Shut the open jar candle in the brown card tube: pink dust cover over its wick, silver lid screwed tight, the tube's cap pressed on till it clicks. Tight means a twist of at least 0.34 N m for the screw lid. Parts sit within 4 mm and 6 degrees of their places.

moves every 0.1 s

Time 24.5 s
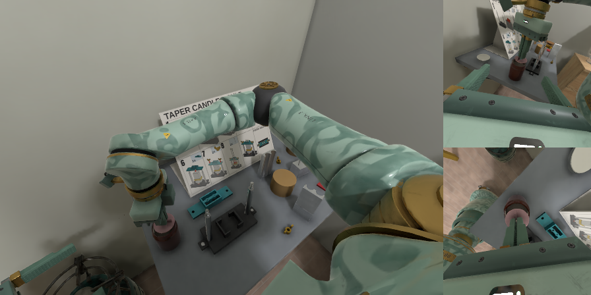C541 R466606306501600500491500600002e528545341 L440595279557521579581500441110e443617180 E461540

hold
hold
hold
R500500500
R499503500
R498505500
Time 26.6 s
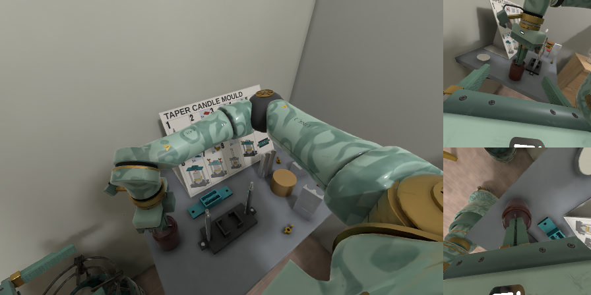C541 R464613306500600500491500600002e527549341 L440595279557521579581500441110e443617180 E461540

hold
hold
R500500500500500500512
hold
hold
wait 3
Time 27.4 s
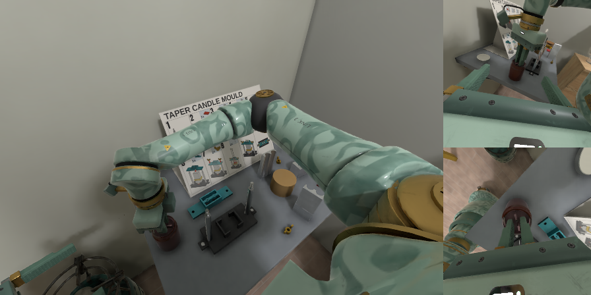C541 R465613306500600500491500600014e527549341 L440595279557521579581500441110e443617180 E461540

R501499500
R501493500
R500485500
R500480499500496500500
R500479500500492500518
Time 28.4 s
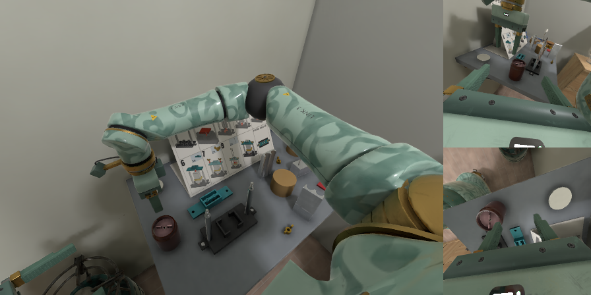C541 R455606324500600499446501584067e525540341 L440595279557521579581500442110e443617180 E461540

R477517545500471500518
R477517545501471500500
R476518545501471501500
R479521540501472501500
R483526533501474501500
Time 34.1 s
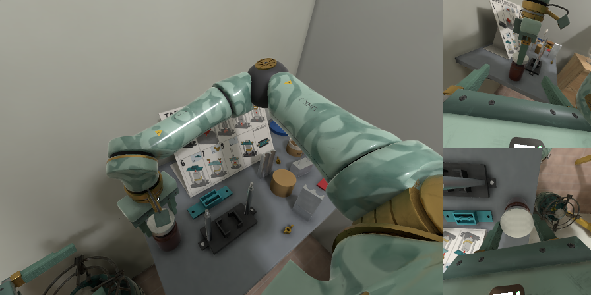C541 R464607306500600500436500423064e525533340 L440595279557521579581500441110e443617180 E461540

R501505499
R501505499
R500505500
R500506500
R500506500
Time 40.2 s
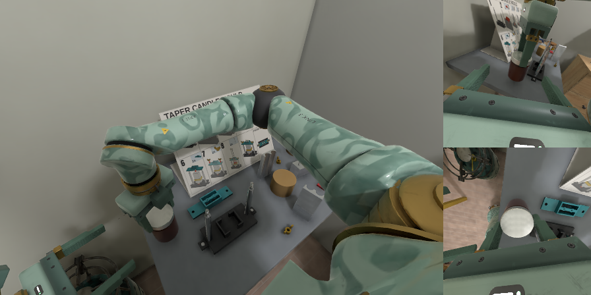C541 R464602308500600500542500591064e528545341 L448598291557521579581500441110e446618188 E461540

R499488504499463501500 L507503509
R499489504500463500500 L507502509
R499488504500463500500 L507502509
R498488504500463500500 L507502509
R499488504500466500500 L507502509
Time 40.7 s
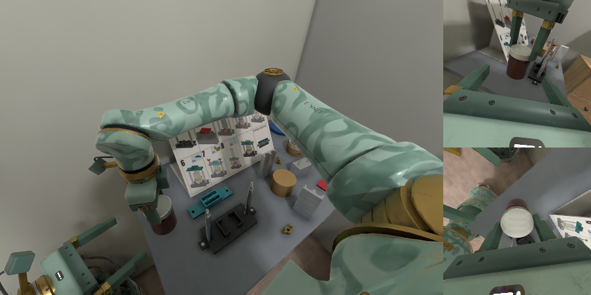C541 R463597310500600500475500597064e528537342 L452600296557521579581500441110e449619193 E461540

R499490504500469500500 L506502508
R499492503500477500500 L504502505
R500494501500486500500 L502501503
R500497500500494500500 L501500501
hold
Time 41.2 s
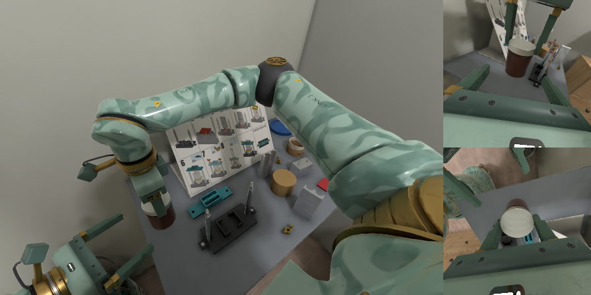C541 R463594311500600500442500582064e528533341 L454600299557521579581500441110e450619195 E461540

hold
hold
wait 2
R501498499500499500500 L504501504
L509502510500500500491
L515504519e511499516
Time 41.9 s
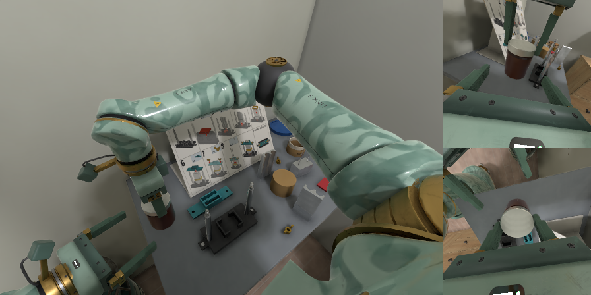C541 R463594311500600500442500581064e529533341 L455601300557521579581500441110e451619196 E461540

L520506526500500500480e515499521
L521506527e514498521
L519505525500499500476
L514503518
L509502510
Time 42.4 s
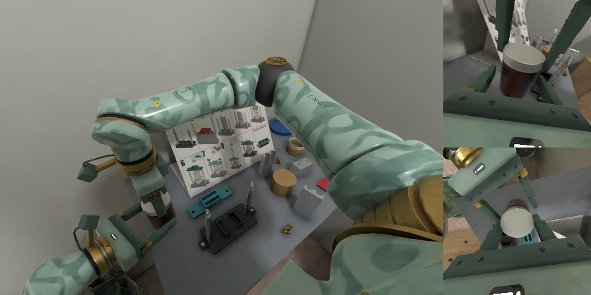C541 R463594311500600500442500581064e528533341 L465604314557521580581500442086e457618206 E461540

L504501504
hold
hold
L500499499500500500460
L500499499500500500460
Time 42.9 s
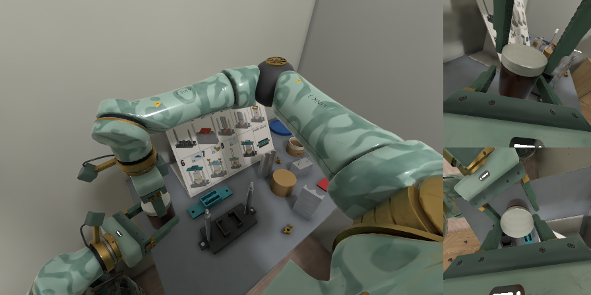C541 R463594311500600500442500581064e528533341 L466604315557521580581500442071e458618207 E461540

L500499499500500501460
L500500499500500501490
L500500500500500500490
L500500500500500500490
hold
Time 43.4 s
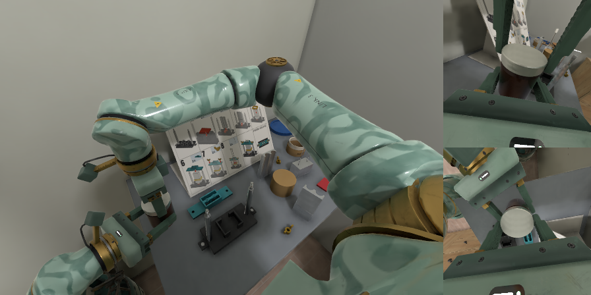C541 R463594311500600500442500581064e529533341 L466604315557521580581500442064e457618207 E461540

L500499499
hold
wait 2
R500499500500516500500
R500499500500531500500
R500499500500536499500
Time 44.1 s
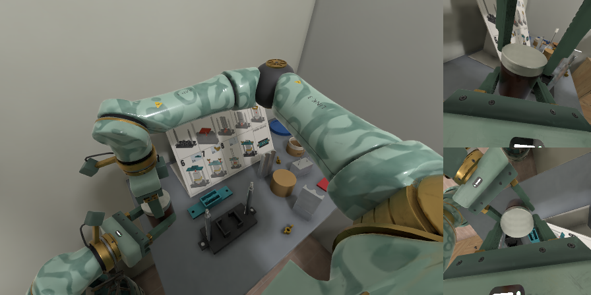C541 R463594311500600500461500592064e529534341 L466604315557521580581500442064e457618207 E461540

R501498499501536499500
R501498499501537500500
R501499499501536500500
R500499500500527499500
R500499500500517499500
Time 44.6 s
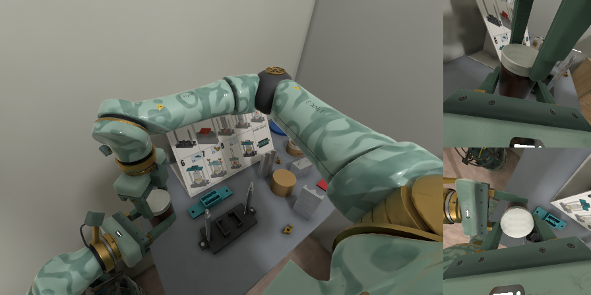C541 R463594311500600500518500598064e529537342 L466604315557521580581500442064e457618207 E461540

R500499500500513500500
R501498499501512500500
R501498499501512500500e500506500
R500499499500514499500
R500499500500523499500
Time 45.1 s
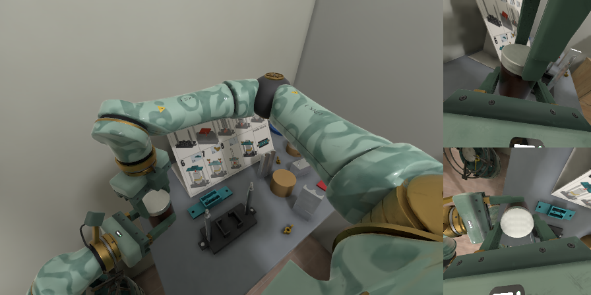C541 R463594311500600500545500590064e529540342 L466604315557521580581500442064e457618207 E461540

R500499500500531499500
R501499500501536500500
R501499499501537500500
R501499499500537499500
R500499499500536499500
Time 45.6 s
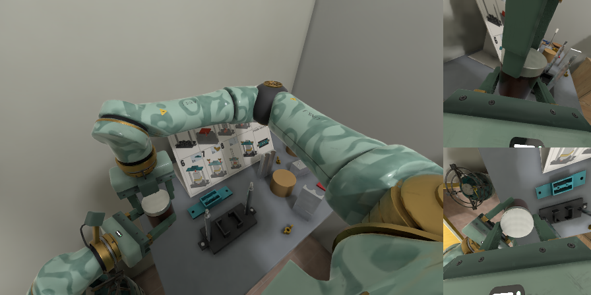C541 R463594311500600500589500546064e529545342 L466604315557521579581500442064e457618207 E461540

R500499500501537499500
R501498499500488500500 L500499500500500500500
R501498499 L501499499
hold
hold
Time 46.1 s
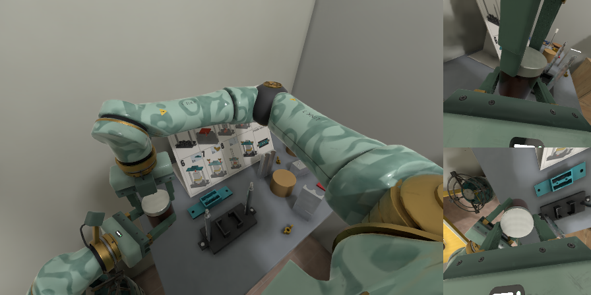C541 R463594311500600500590500543064e529544342 L466604315557521579581500442064e457618207 E461540

hold
R500498500500505500500
R500498499500511500500
R500499500500514500500
R500499500500514500500
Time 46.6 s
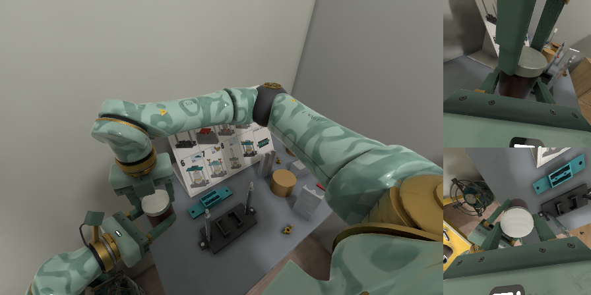C541 R463594311500600500595500531064e529545342 L466604315558521579581500441064e457618207 E461540

R501498500500514500500
R501498499501514500500
R500499499501513500500
R500499499500513500500
R500499500500514500500
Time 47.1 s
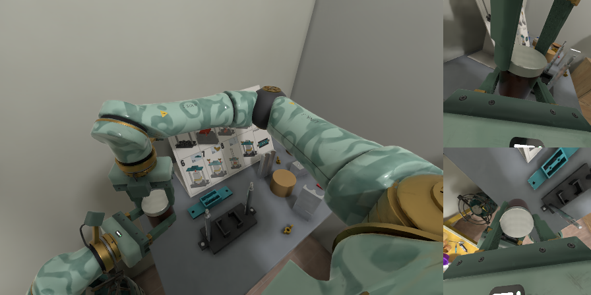C541 R463594311500600500600500507064e528547341 L466604315558521579581500441064e457618207 E461540

R500499500500514500500
R500498500500513500500
R500498500501514500500
R500499500500498500500 L500500500500498500500
R500499500
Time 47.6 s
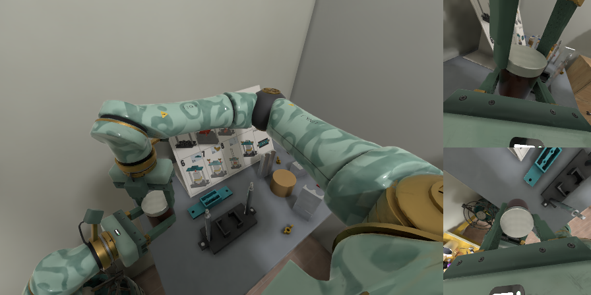C541 R463594311500600500600500496064e528548341 L466604315561521576578500438064e455617208 E461540

hold
hold
hold
R500498500500503500500
R500498499500506500500
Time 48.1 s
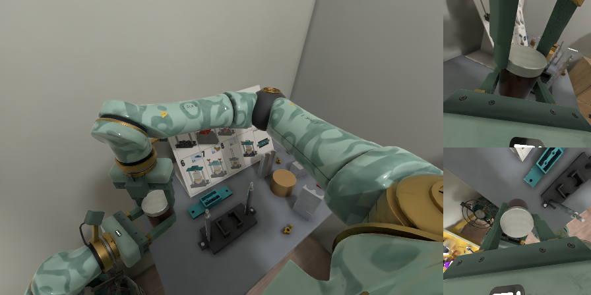C541 R463594311500600499600500496064e528548341 L466604315560521577579499439064e456617207 E461540

hold
hold
hold
R501498500500501500500 L500500500500497500540
R500498500500498500500 L499499499500497500540
L494497491500498500540
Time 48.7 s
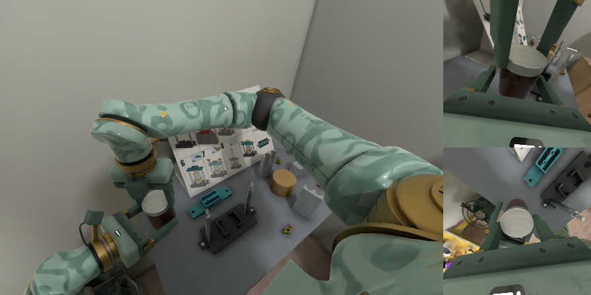C541 R463594311501600500600499495064e528548341 L466604315560521577579499438086e455617207 E461540

L488495482
L479492470
R502498500 L473489463e486503474
R507497505 L478490468
R514494512 L486493480
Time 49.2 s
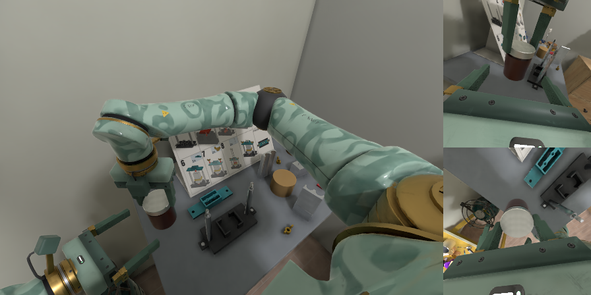C541 R464594312501600500600499497064e530547342 L456600300559521578580499440110e450619197 E461540

R525490523 L494497491
R534487532
R539486537
R539486537500499500500 L501499500
R539486536
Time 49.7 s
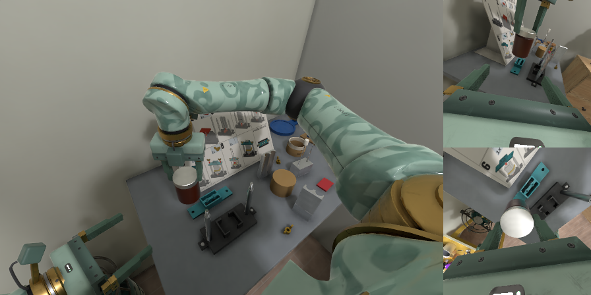C541 R481589329500600499600500498064e551543345 L454600298559521578580499439110e448619195 E461540

R539486536
R539486537
R539485537
R539486537
R539486537
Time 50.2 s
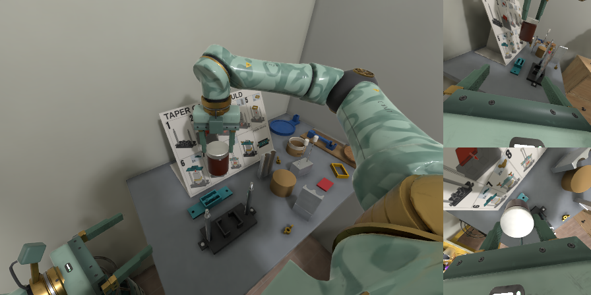C541 R501582349500600499600500498064e573538342 L454600298559521578580499439110e448619195 E461540

R540486536
R541487535
R542490534
R544493532
R547495530
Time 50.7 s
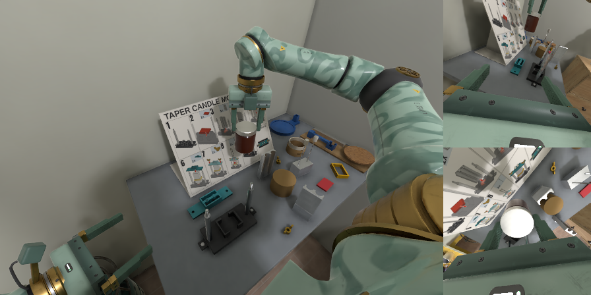C541 R521577366500600499600500498064e587536336 L454600298559521578580499439110e448619195 E461540

R548497528
R548498526
R548498526
R548498527
R549499527
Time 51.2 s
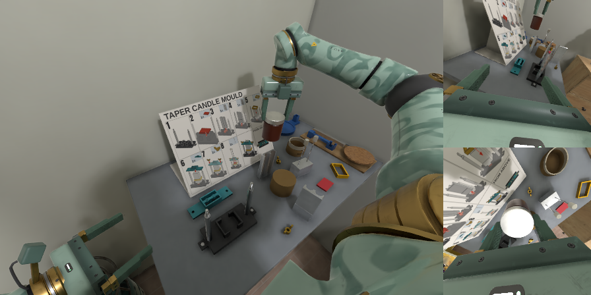C541 R546576381500600499600500498064e597537330 L454600298559521578580499439110e448619195 E461540

R549499526
R549498526
R548498526
R547501526
R543512524
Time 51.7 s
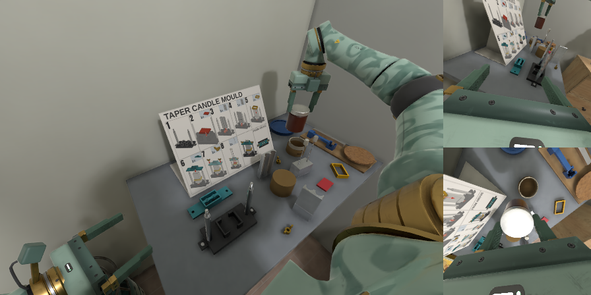C541 R572577395500600499600500498064e598537329 L454600298559521578580499439110e448619195 E461540

R537524520
R523535513
R510539505
R502531501
R500518499501500500500
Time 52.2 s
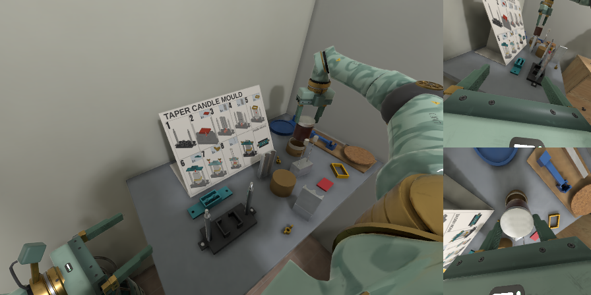C541 R585594402500600499600500498064e596540331 L454600298559521578580499439110e448619195 E461540

R499507499
hold
hold
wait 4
L500499498
hold
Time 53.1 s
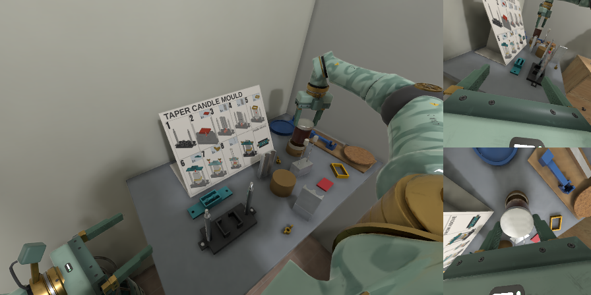C541 R585596402500600500600500498064e596541330 L454600298559521578580499439110e448619194 E461540

hold
hold
R500500500
R500503501
R500508503
R500512503
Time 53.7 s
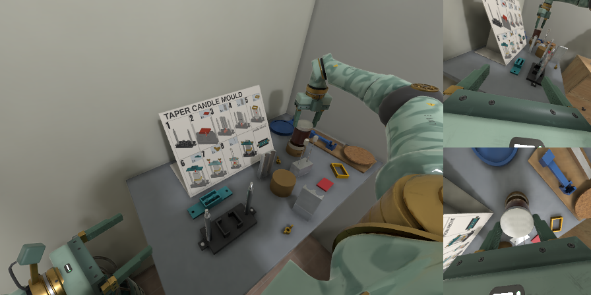C541 R585599403500600500600500498064e595542331 L454600298559521578580499439110e448619194 E461540

R500514501
R500514500
R500514499
R500514499
R500513499
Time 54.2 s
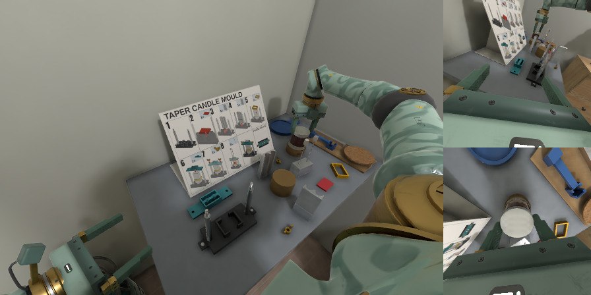C541 R585608404500600500600500498064e594544332 L454600298559521578580499439110e448619194 E461540

R500511499
R500507499
R500504499
R500503499
R500503499
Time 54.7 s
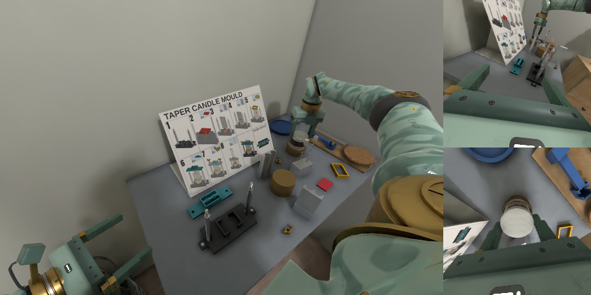C541 R585613404500600500600500498064e593546332 L454600298559521578580499439110e448619194 E461540

R500501500
hold
hold
hold
R500500499500500500518
hold
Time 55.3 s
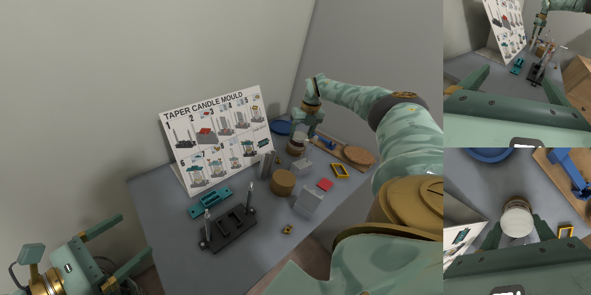C541 R585613404500600500600500498070e593546333 L454600298559521578580499439110e448619194 E461540

hold
hold
R500495500
R500487500
R499481499
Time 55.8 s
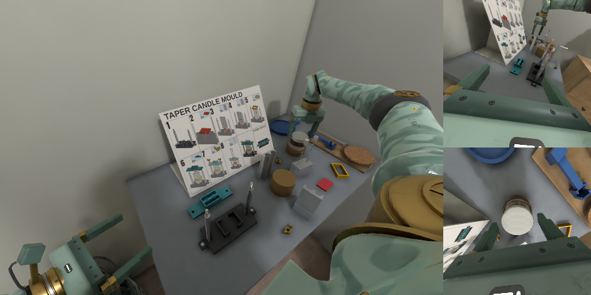C541 R585611404500600500600500498082e593545332 L454600298559521578580499439110e448619194 E461540

R498480497
R491476491500499500504
R479470481
R471467474500498500503
R467468470499498500500
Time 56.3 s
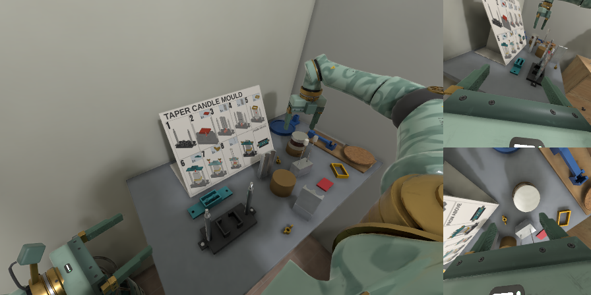C541 R577597397500600501600500500089e600542328 L454600298559521578580499439110e448619195 E461540

R466470468499498500500
R467472466499498500500
R471476461499498501505
R476482455499498501500
R481488450499498500503
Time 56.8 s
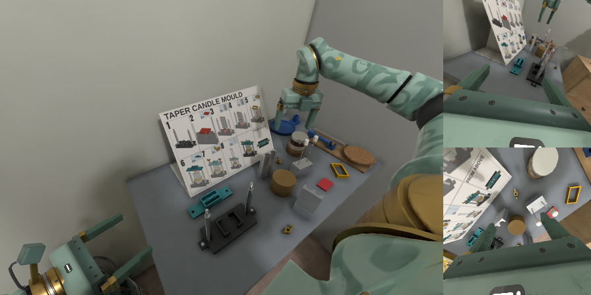C541 R561583375500600501600500504097e607540321 L454600298559521578580499439110e448619195 E461540

R486494447499498500500
R489505449499498501500e516506480 Le500500499
R491519454498498501500
R493533466498497501500
R497546481
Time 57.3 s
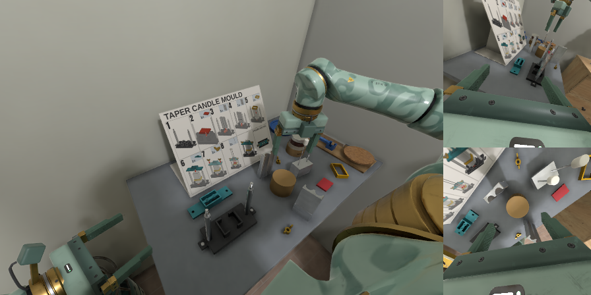C541 R556592353500600500600500508097e615542312 L454600298559521578580499439110e448619195 E461540

R499550493499498500500
R500548497500498500500
R500539499
R500526499500499501500
R500514499
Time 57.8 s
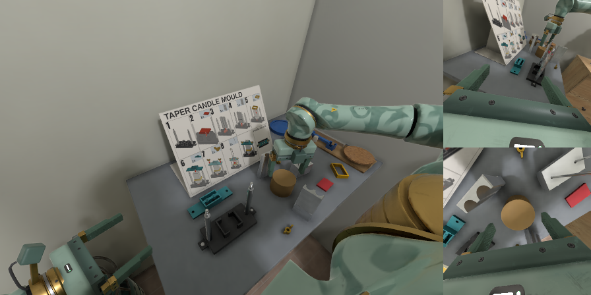C541 R556612352500600500599500510097e615543312 L454600298559521578580499439110e448619194 E461540

hold
hold
hold
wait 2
R501503501
R502508501
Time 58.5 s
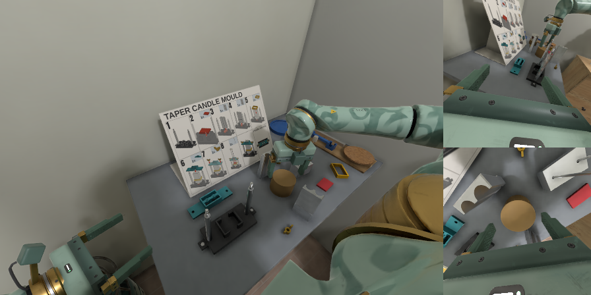C541 R556614352500600500599500511097e615543312 L454600298559521578580499439110e448619195 E461540

R501514501
R501519501500500500497
R501521500
R501518499500500500497
R500513499
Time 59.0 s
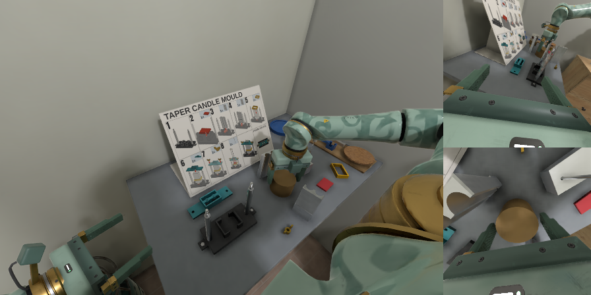C541 R556623353500600500599500511092e613543315 L454600298559521578580499439110e448619194 E461540

R500508499501500500497
hold
R500500500500500500500
hold
R500500500500500500497
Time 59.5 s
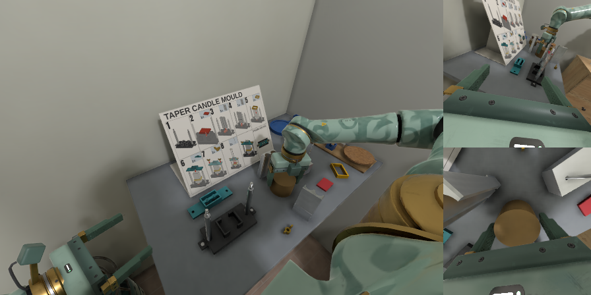C541 R556626353500600500599500511089e612544315 L454600298559521578580499439110e448619195 E461540

hold
R500500499500500500497
hold
R500499500500500500497
hold
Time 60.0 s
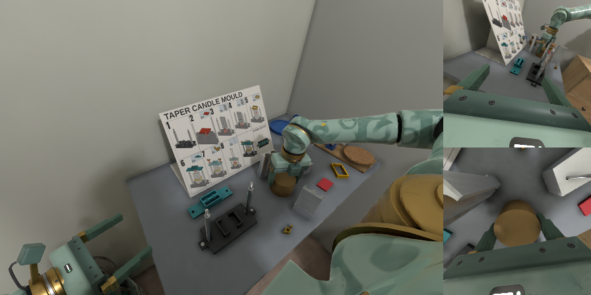C541 R556626352500600500599500511080e612544315 L454600298559521578580499439110e448619194 E461540

R500499500500500500497
hold
R500500499500500500497
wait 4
R500500500
hold
hold
R501492500
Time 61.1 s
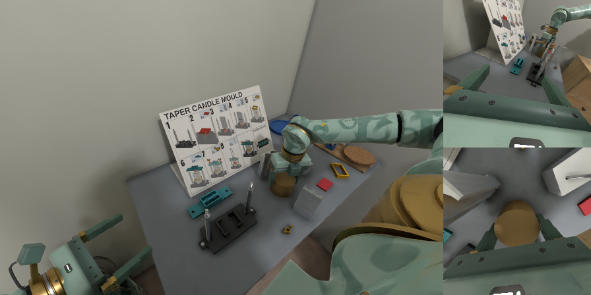C541 R556626352500600500599500511077e612544315 L454600298559521578580499439110e448619195 E461540

R501482500
R500466500e506500491
R499454501e507500490
R500448500e506500492
R500447501e503499496
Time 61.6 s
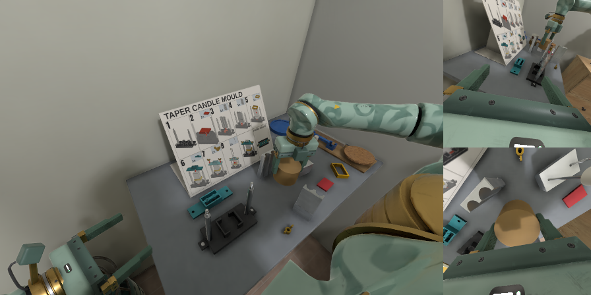C541 R556610353500600500599500511077e616543311 L454599298559521578580499439110e448619194 E461540

R499448506
R498453515
R497466530
R496480543
R496491550
